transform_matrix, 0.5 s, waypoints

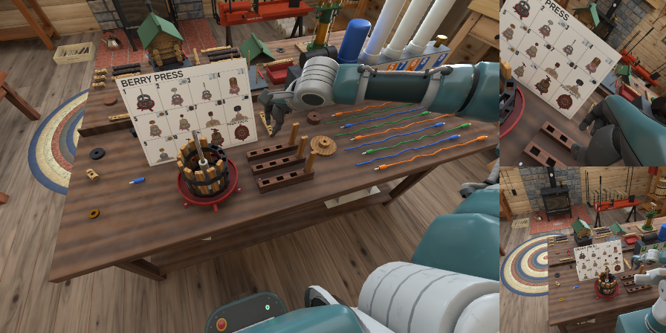R 536 -218 201, -1 8 -100, 100 9 0, 12, tips 15 28 124, 15 66 125, 7 43 74, -9 40 66, -21 39 59. Base. Camera 123 -26 631, 55 -17 -82, -29 -96 0
matrix: -0.093 0.996 -0.009 0.536 0.992 0.093 0.080 -0.218 0.080 -0.001 -0.997 0.201; gripper: 0.012; thumb: 0.015 0.028 0.124; index: 0.015 0.066 0.125; middle: 0.007 0.043 0.074; ring: -0.009 0.040 0.066; little: -0.021 0.039 0.059
base: 0.000 0.000 0.000

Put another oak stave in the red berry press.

matrix: -0.043 0.999 -0.004 0.519 0.999 0.043 0.010 -0.321 0.010 -0.004 -1.000 0.172; middle: 0.006 0.044 0.074; ring: -0.010 0.040 0.066
